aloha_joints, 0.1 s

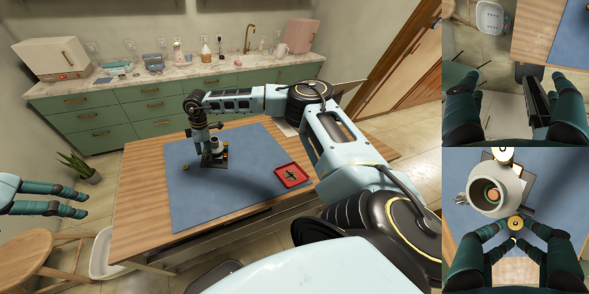R joints 97 36 -105 86 -83 80 59, 528 -168 117, 0 0 -100, -98 17 0, 24, tips 18 -20 131, 19 20 131, -19 9 128, -19 -8 127. L joints 131 63 -104 125 -62 98 -28, 352 213 295, 0 0 -100, 0 -100 0, 112, tips 19 66 131, 19 -66 131, -19 -66 131, -19 66 131. Torso joints 738. Base. Head -28 47. Camera 125 -38 579, 60 -33 -73, -47 -88 0
[2.285, 1.091, -1.809, 2.184, -1.077, 1.713, -0.481, 1.00, 0.019, 0.066, 0.131, 0.019, -0.066, 0.131, -0.019, -0.066, 0.131, -0.019, 0.066, 0.131, 1.700, 0.627, -1.835, 1.505, -1.455, 1.394, 1.027, 0.22, 0.018, -0.020, 0.131, 0.019, 0.020, 0.131, -0.019, 0.009, 0.128, -0.019, -0.008, 0.127, 0.738, 0.000, 0.000, 0.000, -0.494, 0.812]

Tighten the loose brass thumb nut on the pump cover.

[2.285, 1.091, -1.809, 2.185, -1.077, 1.713, -0.480, 1.00, 0.019, 0.066, 0.131, 0.019, -0.066, 0.131, -0.019, -0.066, 0.131, -0.019, 0.066, 0.131, 1.688, 0.660, -1.815, 1.563, -1.479, 1.403, 0.493, 0.29, 0.019, -0.024, 0.131, 0.019, 0.024, 0.131, -0.019, 0.020, 0.131, -0.019, -0.020, 0.130, 0.738, 0.000, 0.000, 0.000, -0.491, 0.812]
